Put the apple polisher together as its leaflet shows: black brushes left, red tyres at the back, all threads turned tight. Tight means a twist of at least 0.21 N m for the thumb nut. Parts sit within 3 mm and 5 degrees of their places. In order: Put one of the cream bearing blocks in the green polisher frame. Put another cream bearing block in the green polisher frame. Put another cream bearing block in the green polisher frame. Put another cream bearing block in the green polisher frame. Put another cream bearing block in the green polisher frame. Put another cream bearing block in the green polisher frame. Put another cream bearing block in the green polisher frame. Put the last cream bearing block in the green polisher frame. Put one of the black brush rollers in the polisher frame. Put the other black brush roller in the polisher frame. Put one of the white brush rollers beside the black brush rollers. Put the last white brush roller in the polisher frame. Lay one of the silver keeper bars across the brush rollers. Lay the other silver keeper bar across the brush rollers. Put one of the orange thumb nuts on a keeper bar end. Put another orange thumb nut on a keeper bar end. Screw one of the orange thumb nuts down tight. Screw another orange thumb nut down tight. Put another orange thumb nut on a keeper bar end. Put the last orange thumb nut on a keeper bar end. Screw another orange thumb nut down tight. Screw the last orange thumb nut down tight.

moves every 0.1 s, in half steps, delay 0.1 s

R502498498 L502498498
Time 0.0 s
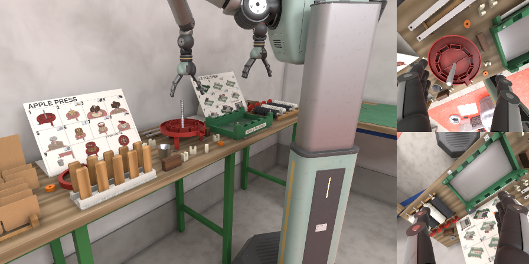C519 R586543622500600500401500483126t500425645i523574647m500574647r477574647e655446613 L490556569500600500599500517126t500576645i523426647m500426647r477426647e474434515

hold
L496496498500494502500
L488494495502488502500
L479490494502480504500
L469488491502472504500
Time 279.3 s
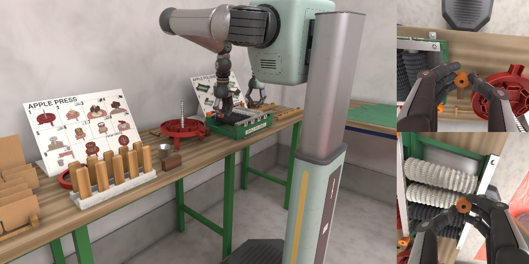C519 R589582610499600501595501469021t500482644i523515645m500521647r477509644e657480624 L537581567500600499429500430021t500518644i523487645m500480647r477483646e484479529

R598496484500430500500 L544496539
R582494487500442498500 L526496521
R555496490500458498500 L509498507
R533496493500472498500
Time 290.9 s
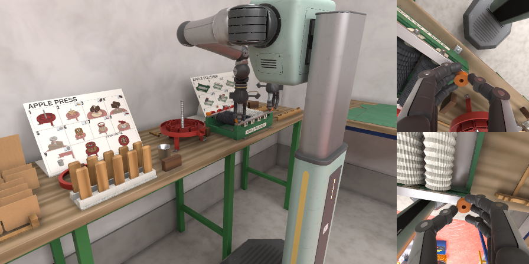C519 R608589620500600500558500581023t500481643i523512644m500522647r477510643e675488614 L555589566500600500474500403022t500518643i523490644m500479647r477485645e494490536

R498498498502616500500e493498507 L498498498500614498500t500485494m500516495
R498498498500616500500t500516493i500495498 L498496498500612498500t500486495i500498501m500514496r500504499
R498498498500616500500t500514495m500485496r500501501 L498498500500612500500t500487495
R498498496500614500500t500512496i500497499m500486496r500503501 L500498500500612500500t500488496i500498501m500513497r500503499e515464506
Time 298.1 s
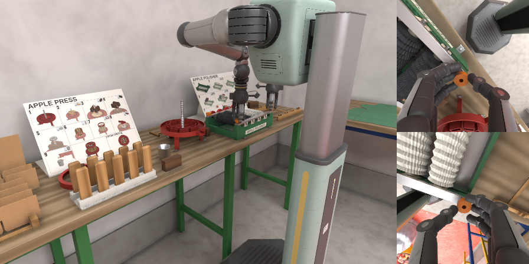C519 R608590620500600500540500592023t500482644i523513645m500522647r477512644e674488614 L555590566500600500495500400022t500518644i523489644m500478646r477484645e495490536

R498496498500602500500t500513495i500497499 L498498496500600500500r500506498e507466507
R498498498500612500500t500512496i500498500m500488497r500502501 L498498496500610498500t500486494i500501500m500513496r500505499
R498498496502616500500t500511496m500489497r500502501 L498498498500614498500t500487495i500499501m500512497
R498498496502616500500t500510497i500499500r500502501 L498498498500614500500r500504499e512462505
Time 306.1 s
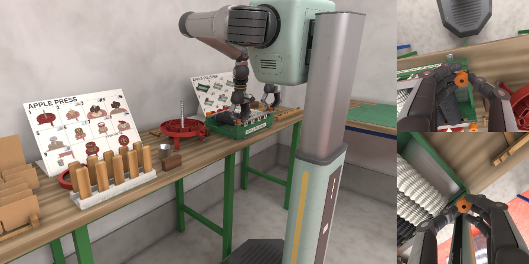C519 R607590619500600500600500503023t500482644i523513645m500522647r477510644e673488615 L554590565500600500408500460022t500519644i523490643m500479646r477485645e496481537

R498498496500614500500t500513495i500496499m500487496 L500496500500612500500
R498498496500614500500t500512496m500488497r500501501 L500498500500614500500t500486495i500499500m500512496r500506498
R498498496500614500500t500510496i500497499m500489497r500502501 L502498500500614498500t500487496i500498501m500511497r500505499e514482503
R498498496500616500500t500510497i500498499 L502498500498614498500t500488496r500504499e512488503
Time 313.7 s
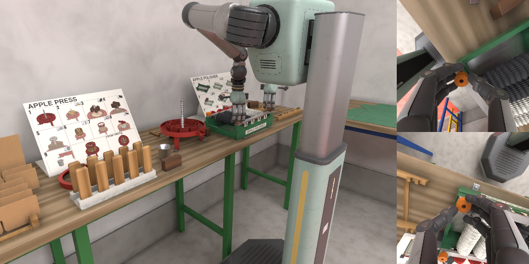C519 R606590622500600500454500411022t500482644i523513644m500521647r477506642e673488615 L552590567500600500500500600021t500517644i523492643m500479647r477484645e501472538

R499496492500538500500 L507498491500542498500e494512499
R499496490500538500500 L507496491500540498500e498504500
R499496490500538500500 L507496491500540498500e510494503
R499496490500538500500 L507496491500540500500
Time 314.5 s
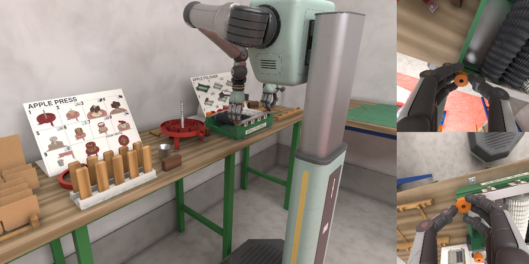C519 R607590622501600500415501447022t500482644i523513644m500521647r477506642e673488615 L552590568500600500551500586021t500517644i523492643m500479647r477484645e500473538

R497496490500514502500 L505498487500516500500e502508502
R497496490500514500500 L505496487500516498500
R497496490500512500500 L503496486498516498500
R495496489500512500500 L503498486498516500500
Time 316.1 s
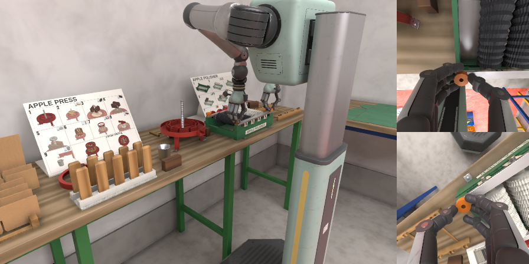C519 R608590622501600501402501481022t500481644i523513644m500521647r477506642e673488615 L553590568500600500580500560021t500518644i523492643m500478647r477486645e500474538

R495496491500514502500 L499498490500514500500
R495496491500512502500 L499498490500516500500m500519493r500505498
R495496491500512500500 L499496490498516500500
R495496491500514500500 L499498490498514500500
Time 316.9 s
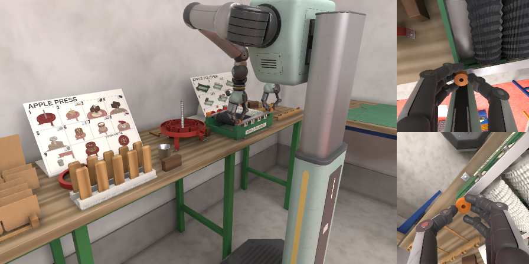C519 R608590622500600501400500500022t500481644i523513644m500521647r477506642e674488615 L553590568500600500589500545021t500518644i523492643m500478647r477486645e501473539

R495496491500538500500 L499498490498540500500e494512499
R498496496500496500500t500520492i500492497m500482494 L498498496500496500500e506498503
L498498496502480500500
hold
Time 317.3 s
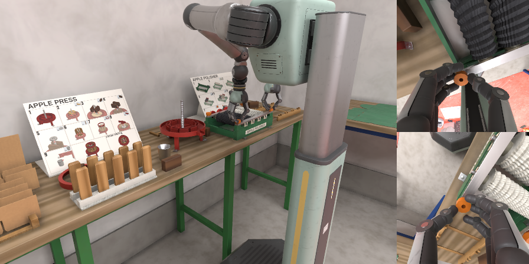C519 R608590622500600500401500516022t500482644i523513644m500521647r477506642e674489615 L554590568500600500595500531022t500517644i523492643m500478647r477486645e501474539

hold
hold
Lt500481492
R496498496500502500500
R498496496500514502500
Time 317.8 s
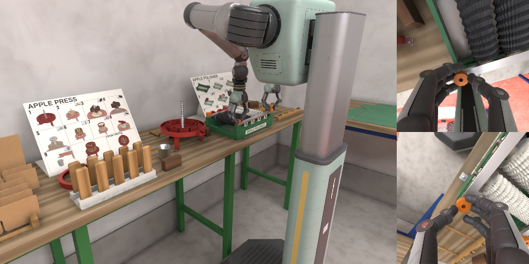C519 R608590622500600501401500512022t500482644i523513645m500521647r477506642e674489614 L554590568500600501594499535022t500517644i523492643m500478647r477486645e501473539

R498494496500528502500
R498496496500536502500
R498496496500538500500m500480493r500499500
R498496496500538500500
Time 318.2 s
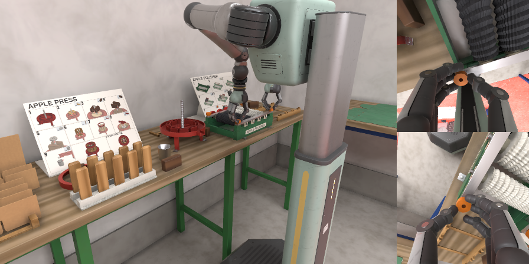C519 R608590622500600500404500529022t500482644i523512644m500522647r477506642e675489614 L554590568500600501594499535022t500517644i523492643m500478647r477486645e501473539

R498496498500536500500
R498496498500530500500
R498496500502520500500
R498496500502514500500 Lm500521492
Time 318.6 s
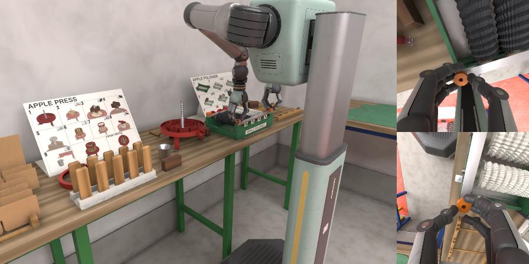C519 R609590621500600500414500551022t500482644i523510644m500522647r477505642e675489614 L554590568500600501594499535022t500517644i523492643m500478647r477486645e501473539

R498496500500514502500
R498496500500514502500
R498496500502516500500i500495498
R498496500502524500500
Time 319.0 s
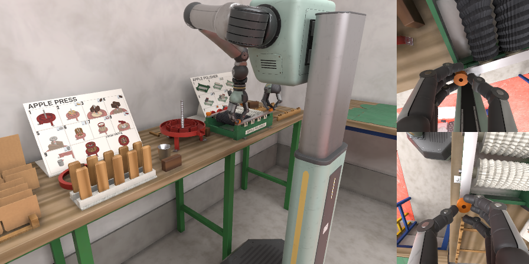C519 R609590621500600499420500559022t500482644i523510644m500522647r477505642e675489614 L554590568500600501594499535022t500517644i523492643m500478647r477486645e501473539

R498496500500532500500
R498496500500528500500
R498496500502520500500
R500496502502514502500
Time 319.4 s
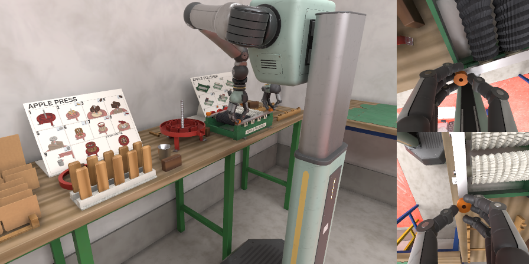C519 R609590621500600499432501573022t500482644i523510644m500522647r477505642e675489614 L554590568500600501594499535022t500517644i523492643m500478647r477486645e501473539

R500496502502514502500
R500496502502514500500
R500496502502514500500i500497498m500479492
R500498502502516500500
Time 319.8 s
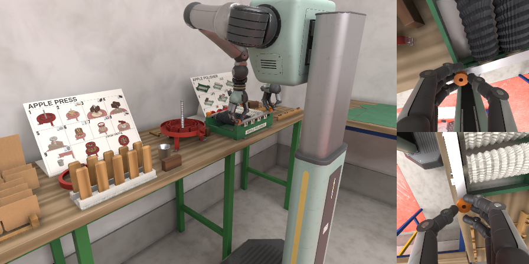C519 R609590621500600500439500579022t500482644i523509644m500522647r477505642e675489614 L554590568500600501594499535022t500517644i523492643m500478647r477486645e501473539

R500498498500500500500 L500498498
hold
R500498498
Lt500482493
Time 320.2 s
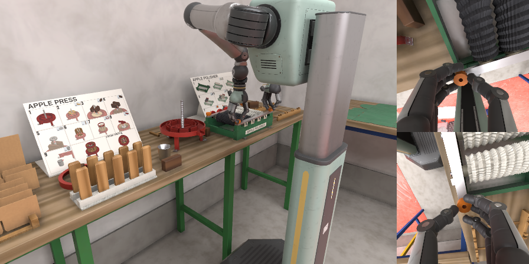C519 R609590621500600499439501580022t500483644i523510644m500522647r477505642e675489614 L554590568500600501594499535022t500517644i523492643m500478647r477485645e502473539

hold
Lt500483493
Lt500489496i500497501m500518493r500503498
L500498496500502500500
R500498498502508500500 L500498498500510500500r500503499
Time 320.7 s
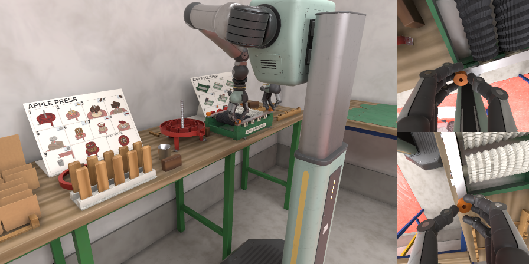C519 R609590621500600499440501580022t500483644i523510644m500522647r477505642e675489614 L554590568500600501594499535022t500517644i523491643m500478647r477485645e502473539

R500498498502512500500 L500496498500520500500e498504500
R500498498502512500500 L500496498500522500500t500488495e496512500
R500498498502512500500t500518492i500496499m500477491 L500496498500520500500t500485494i500501500m500520492r500504498e496512500
L500496498500512500500t500483493i500502500m500521492r500505498
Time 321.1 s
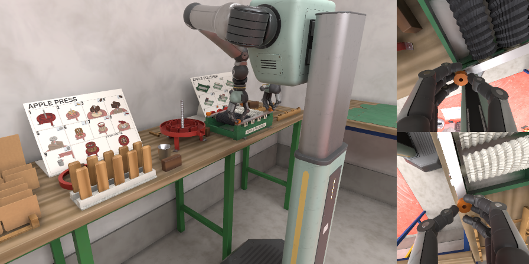C519 R609590621500600500445500584022t500483644i523510644m500522647r477505642e675489613 L554590568500600500597499522022t500517645i523490643m500477647r477486645e501475539

R500498498500504500500 Lt500482492i500503499m500522491
Lt500480492i500504499m500523491r500507498
hold
hold
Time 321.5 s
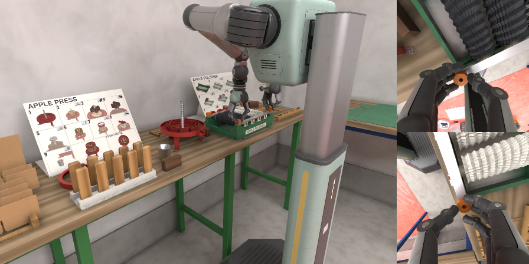C519 R609590621500600500447500585022t500483644i523510644m500522647r477505642e675489614 L554590568501600500598499519022t500517645i523492643m500478647r477486645e501475539

R500498498500508500500 L500496498500508502500
R500498498500516500500 L500496498500514502500
R500498498502516500500 L500496498500516500500
R500498498502514500500 L500496498500514500500
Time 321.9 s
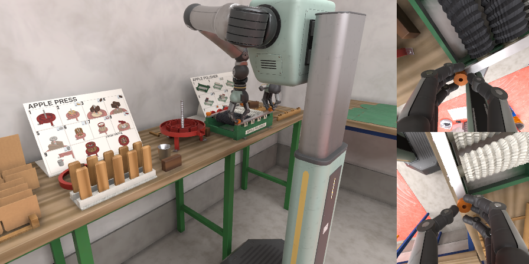C519 R609590620500600500453500588022t500483644i523510644m500522647r477505642e675489614 L554590568500600500599500513022t500517645i523494642m500477647r477486645e502474539

L500496498500508500500
hold
hold
L500496498500512500500
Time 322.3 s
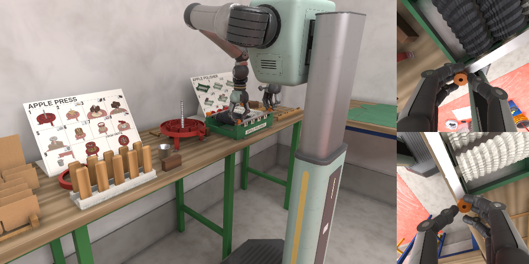C519 R609590620500600500456500590022t500483644i523510644m500522647r477505642e675489614 L554590568500600500600500509022t500517645i523494642m500477647r477486645e502474539

L500496498500520500500
L500496498500520500500
L500496498500516500500
L500496498500512500500
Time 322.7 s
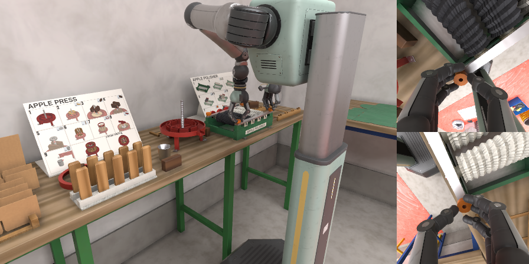C519 R609590620500600500456500590022t500483644i523510644m500522647r477505642e675489614 L554590568500600500600500499022t500517645i523494642m500477647r477486645e502473539

hold
hold
hold
hold
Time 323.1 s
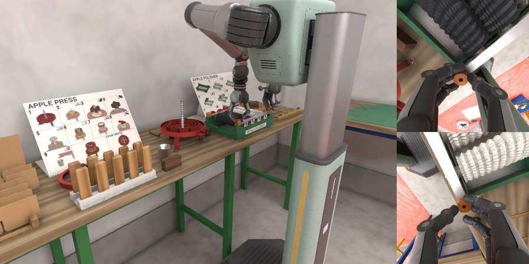C519 R609590620500600500456500590022t500483644i523510644m500522647r477505642e675489614 L555590568501600500600499495022t500517645i523494642m500477647r477486645e502473539

hold
Rt500512495i500498499m500483494 Lt500486495m500517494r500505498
R500496498t500504499i500499500m500495499 L498494500t500496499m500505499r500501500
Rt500499500i500501500m500501500 Lt500501500m500499500r500499500
Rr500501500 Li500499500
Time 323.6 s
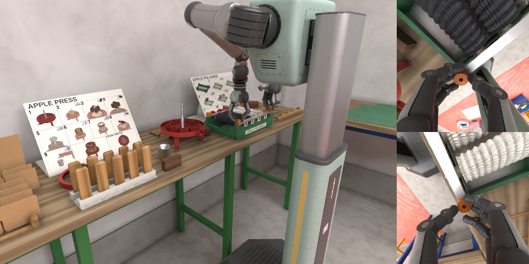C519 R609590620500600500456500590024t500482644i523510645m500523648r477505642e675489613 L554590568501600500600499495023t500518645i523494642m500477647r477485646e502473539

R502496500t500499500i500501500r500502500 L500494498t500500499i500498500r500499499
R502492500i500502500m500500499 L500492498t500500499m500499499
R500486500t500497499i500504500m500503499r500504500 L502484496t500502499i500496500m500497500r500497500
R498478500t500492500i500513501m500506500r500512502 L503472494t500508499i500488502m500493500r500492500
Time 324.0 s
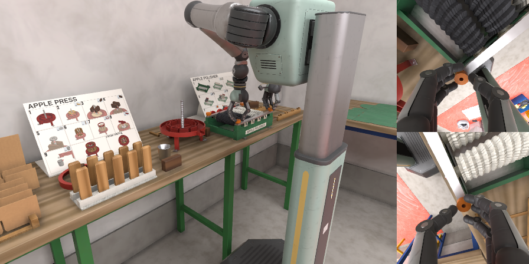C519 R609589621500600500457500590026t500480645i523511644m500524647r477507642e676489613 L554589568500600500600500494026t500520645i523493642m500476646r477483645e502472539

R489466507t500492500i500514501r500516503 L507448491t500509500i500485503m500493500r500490501
R480454516i500511502m500502500r500514504 L510426485t500507500i500486503m500496500r500493501
R474450521r500509502 L514416481i500491502m500499500
R473454523m500498500r500505502 L516416480m500502500
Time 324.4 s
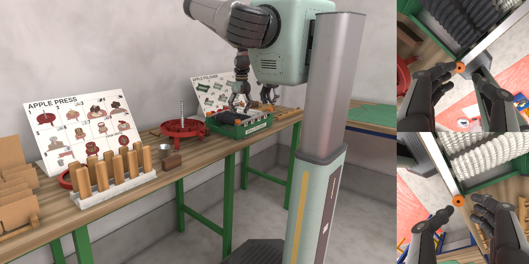C519 R605580624500600500457500590038t500473644i523525646m500529647r477523646e674488615 L557574566500600500600500494041t500528645i523477646m500469647r477474646e501462536

R480464520r500503500 L514434483i500497501m500503500
R489478511m500498500r500502500 L509456489m500503500
R493490505 L507476493m500503500
R498496500
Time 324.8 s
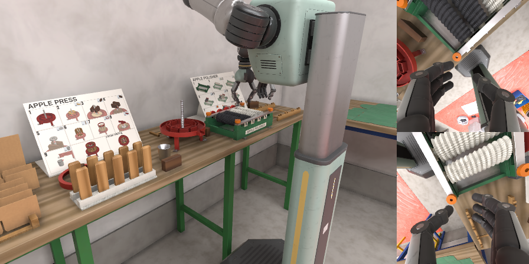C519 R602575628500600500457500590037t500472644i523526647m500527647r477526646e671486616 L559564564500600500600500494039t500528645i523474646m500472647r477474646e501456533

hold
hold
hold
hold
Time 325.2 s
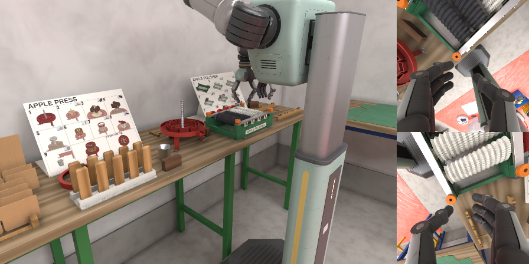C519 R602575628500600500457500590037t500472644i523526647m500527647r477526646e671486617 L559564564500600500600500494037t500528645i523474646m500474647r477474646e501455533

hold
hold
hold
hold
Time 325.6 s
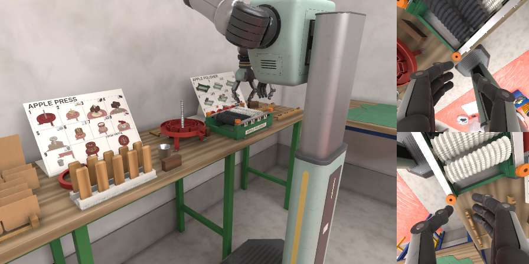C519 R602575628500600500457500590037t500472644i523526647m500527647r477526646e671486616 L559564564500600500600500494037t500528645i523474646m500474647r477474646e501455533

done
